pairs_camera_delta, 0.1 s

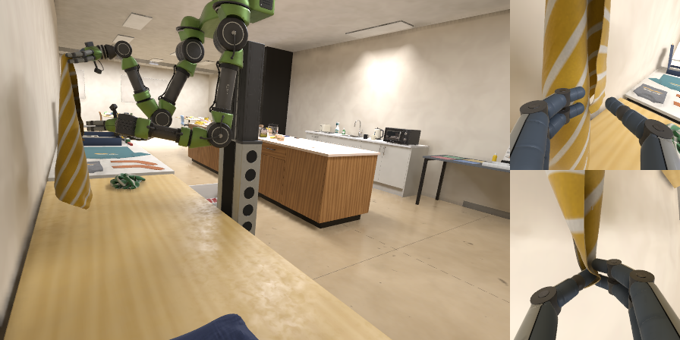R -740 -445 1113, -31 49 -81, 95 13 -28, 0, tips 0 -6 142, 12 5 144, -12 4 144. L -673 -185 1175, -96 -2 28, 28 -18 94, 26, tips 0 22 145, 12 -21 147, -12 -21 146. Base. Camera 1309, 7 -98 -21

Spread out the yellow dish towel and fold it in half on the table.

R: position x=+0 y=+0 z=+0 thumb thumb_x=+0 thumb_y=+19 thumb_z=-12 index index_x=+0 index_y=-16 index_z=-8 middle middle_x=+0 middle_y=-15 middle_z=-8 | L: position x=-19 y=-6 z=+8 rotation rx=+0.1 ry=-0.4 rz=+0.1 grip=+1 thumb thumb_x=+0 thumb_y=+1 thumb_z=+0 index index_x=+0 index_y=+0 index_z=+0 middle middle_x=+0 middle_y=+0 middle_z=+0 | base forward=+0 left=+0 turn_left=+0.0
